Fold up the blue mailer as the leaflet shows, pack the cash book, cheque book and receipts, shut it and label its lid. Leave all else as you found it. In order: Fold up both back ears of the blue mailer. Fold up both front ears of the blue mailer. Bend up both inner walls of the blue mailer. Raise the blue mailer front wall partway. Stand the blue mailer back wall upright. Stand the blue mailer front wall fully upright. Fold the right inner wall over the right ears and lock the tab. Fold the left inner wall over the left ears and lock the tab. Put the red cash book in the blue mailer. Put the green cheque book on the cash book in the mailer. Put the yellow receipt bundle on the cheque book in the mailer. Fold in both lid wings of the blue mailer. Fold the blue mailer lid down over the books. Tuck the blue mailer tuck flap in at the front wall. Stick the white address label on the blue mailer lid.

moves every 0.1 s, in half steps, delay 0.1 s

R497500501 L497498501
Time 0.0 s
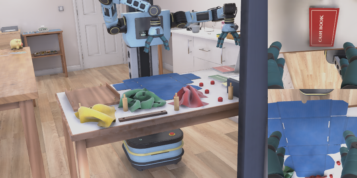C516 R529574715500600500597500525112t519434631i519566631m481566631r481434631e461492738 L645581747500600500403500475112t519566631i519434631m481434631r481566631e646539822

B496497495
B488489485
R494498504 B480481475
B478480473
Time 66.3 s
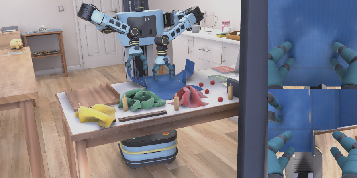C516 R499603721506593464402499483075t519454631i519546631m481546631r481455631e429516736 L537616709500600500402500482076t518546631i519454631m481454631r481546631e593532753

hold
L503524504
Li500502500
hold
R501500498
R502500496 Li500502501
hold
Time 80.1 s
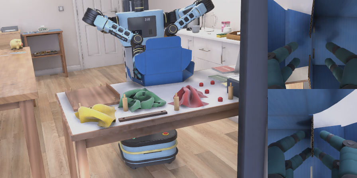C516 R506608688510585448402500482026t519479631i519521631m481507628r481493628e436522731 L557602713507593463402500482048t518531631i519467631m481468631r481532631e613518770

Li500515497m500514497r500486498
Li500515496m500513497r500487498
Li500515495m500512498r500488498
Li500514494m500511498r500489497
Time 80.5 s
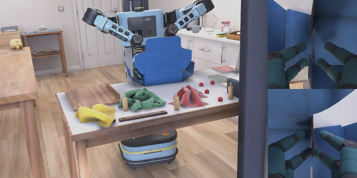C516 R506608688510585448402500482026t519479631i519521631m481507628r481493628e436522731 L557602713507593463402500482029t518530631i519485628m481484629r481516629e613518770

Li500514494m500510498r500489497
Li500513493m500511497r500489497
Li500513492m500511496r500490497
Li500512491m500511495r500489496
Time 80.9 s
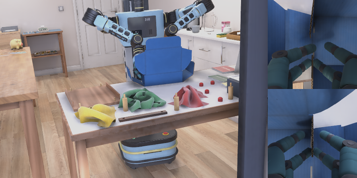C516 R506608688510585448402500482026t519479631i519521631m481507628r481493628e436522731 L557602713507593463402500482013t518530631i519501620m481493628r481508628e613518770

Li500511491m500511495
R499506502 L503504495502500501500i500511490
R498508504 L510508485504502500500i500510490
R497510505e495516497 L513518473508504502500i500508490
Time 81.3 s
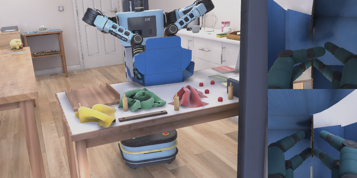C516 R506608688510585448402500482026t519479631i519521631m481507628r481493628e436522731 L558602713506593464402500482000t518530631i519514610m481493628r481507628e613519770

R497512505e493520497 L513528464511502501500
R497512505e491524496 L509538462514502502500
R497514505 L506546463514500502500
L503544470513500502500
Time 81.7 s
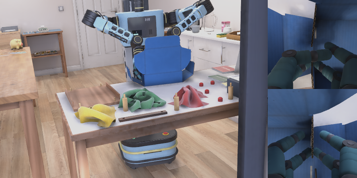C516 R506609689510585448402500482026t519479631i519521631m481507628r481493628e435525731 L560607707505595470401500483000t518530631i519520602m481493628r481507628e612521767

L496538480
L492528489
L489520495
L490520498i500500495
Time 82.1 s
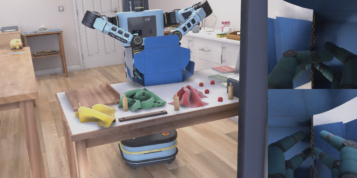C516 R506610690510585448402500482026t519479631i519521631m481507628r481493628e435526731 L559612704505597475401500483000t518530631i519522598m481493628r481507628e608525763

L492520498i500498497
L494516499i500497501r500490496
Li500497505m500510496r500491496
Li500497507
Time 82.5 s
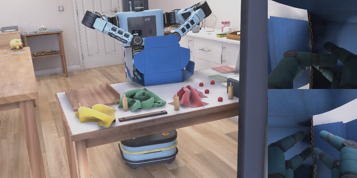C516 R505610690510585448402500482026t519479631i519521631m481507628r481493628e435526731 L557614704505596474401500483000t518530631i519523590m481493628r481507628e607526762

hold
hold
Rt500490492i500511488m500529503r500469504
R502500501t500492482i500507482m500537503r500463503
R504490500t500495483i500505483
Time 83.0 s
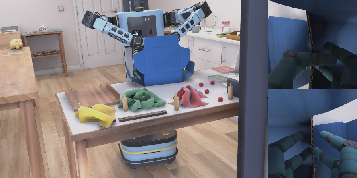C516 R505610690510585448402500482030t519477630i519523630m481510629r481490629e435526731 L557614704505596474401500483000t518530631i519523590m481493628r481507628e607526762

R505474503502500501500t500501488i500499488
R503442508518502504500t500505493i500496492m500509499 L502508501502500501500
R499414515539502507500t500502499i500497499m500492497r500509497
R491396523555502506500t500501498i500500498m500497492r500502493
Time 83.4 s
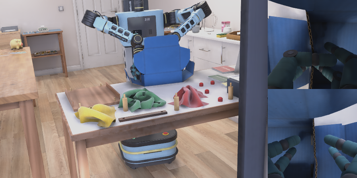C516 R506607690509586450402500482036t519474611i519526612m481543632r481457631e435524731 L557614704505596474401500483000t518530631i519523590m481493628r481507628e607526762

R477396529563500503500t500501499i500499498m500487482r500513482
R445420531558498494500t500501498i500500498m500490483r500509483
R411448529552496485500t500501499i500498498m500491486r500509486
R383474526546496478500i500499499m500493491r500507491
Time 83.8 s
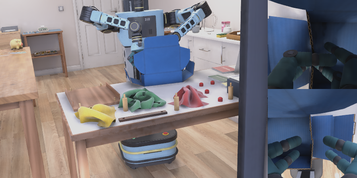C516 R502591694506597478401503483032t519476610i519524610m481531618r481469618e430519734 L557614704504596474401500483000t518530631i519523590m481493628r481507628e607526762

R378488524541496475500t500505498i500494497m500496499r500505499
R409496519529498481500t500510494i500486492m500487495r500514495
R450498512516498490500t500501500i500498500m500498499r500502499
Rt500496502i500505502r500499498
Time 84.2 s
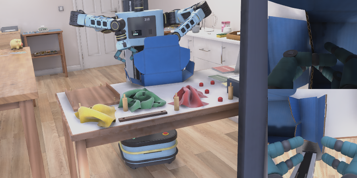C516 R484588699519598500403519484021t519481607i519518607m481523611r481478611e412525742 L557614704505596474401500483000t518530631i519523590m481493628r481507628e607526762

Ri500508504m500504500
R500500500
hold
hold
